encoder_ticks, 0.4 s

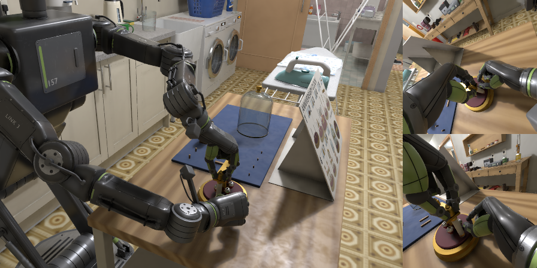R joints 57 7 -33 26 107 -60 -34, 636 -11 43, -25 81 -54, 88 41 21, 0, tips 18 38 123, 16 57 126, 6 44 75, -10 40 66, -21 39 59. L joints 83 -1 -87 63 45 -93 94, 601 -18 114, 0 0 -100, -85 -52 0, 8, tips 15 -35 124, 24 -58 126, 6 -59 125, -10 -40 63, -21 -39 57. Torso joints 440. Base. Camera 814 -677 596, -34 81 -47, 91 41 6
2695,2123,1672,2342,3270,1368,1656,0,18,38,123,16,57,126,6,44,75,-10,40,66,-21,39,59,2995,2040,1061,2769,2564,990,3122,8,15,-35,124,24,-58,126,6,-59,125,-10,-40,63,-21,-39,57,440,0,0,2048

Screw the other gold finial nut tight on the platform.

2694,2118,1672,2321,3267,1370,1637,10,-2,25,123,16,57,126,6,44,75,-10,41,66,-21,39,59,2995,2180,1055,2908,2626,1241,2763,0,15,-43,122,23,-53,124,6,-55,124,-10,-40,59,-21,-39,55,440,0,0,2048
